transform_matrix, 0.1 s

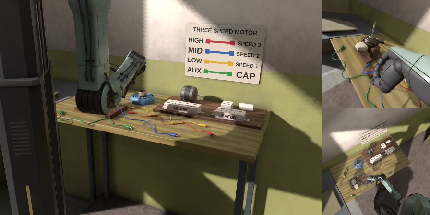R 135 418 887, -34 2 -94, 5 100 0, 0, tips 23 47 128, 26 63 131, 8 54 77, -13 51 69. Base. Camera 99 -926 1330, 18 93 -33, 98 -18 2
matrix: -0.940 0.046 -0.337 0.135 0.044 0.999 0.015 0.418 0.337 0.000 -0.941 0.887; gripper: 0.000; thumb: 0.023 0.047 0.128; index: 0.026 0.063 0.131; middle: 0.008 0.054 0.077; ring: -0.013 0.051 0.069
base: 0.000 0.000 0.000

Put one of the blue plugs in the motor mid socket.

matrix: -0.939 0.045 -0.341 0.131 0.043 0.999 0.014 0.418 0.342 -0.002 -0.940 0.893; thumb: 0.023 0.053 0.125; index: 0.027 0.057 0.127; ring: -0.014 0.052 0.067
